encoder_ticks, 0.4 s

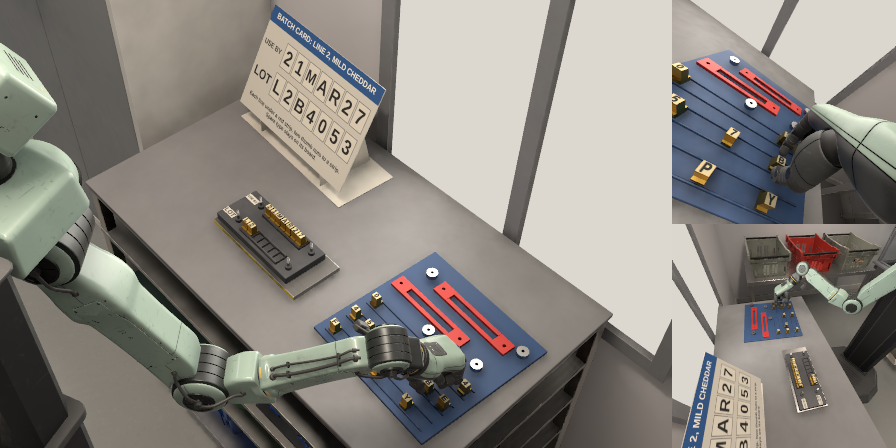R joints 68 22 93 21 -85 -32, 384 -525 822, 0 0 -100, 85 -53 0, 10, tips 20 36 149, 21 77 150, 8 53 90, -13 48 80. Torso joints 587. Camera -517 -743 2249, 62 28 -73, 42 -91 0
2825,2299,3111,2286,1086,1681,10,20,36,149,21,77,150,8,53,90,-13,48,80,587

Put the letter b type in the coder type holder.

2825,2296,3111,2286,1090,1680,9,19,37,149,21,75,150,8,53,90,-13,48,80,587
